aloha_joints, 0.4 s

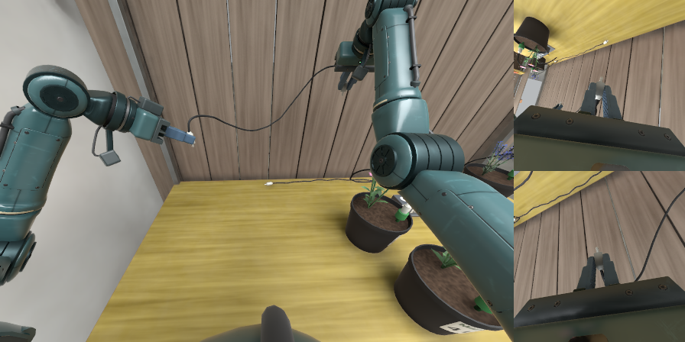R joints 92 -4 3 46 -8 -96 4, 713 -210 462, 67 -5 -74, 7 100 0, 14. L joints 54 49 -15 118 78 -87 8, 491 212 372, 61 -51 -60, 64 76 0, 14. Torso joints 401. Base. Camera 117 8 546, 82 7 -57, 9 -100 0
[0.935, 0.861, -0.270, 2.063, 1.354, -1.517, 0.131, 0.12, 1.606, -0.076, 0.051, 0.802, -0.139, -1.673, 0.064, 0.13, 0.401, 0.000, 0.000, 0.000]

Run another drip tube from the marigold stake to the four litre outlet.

[0.934, 0.861, -0.270, 2.064, 1.354, -1.516, 0.132, 0.00, 1.605, -0.076, 0.051, 0.805, -0.139, -1.675, 0.064, 0.00, 0.401, -0.006, -0.014, 0.009]
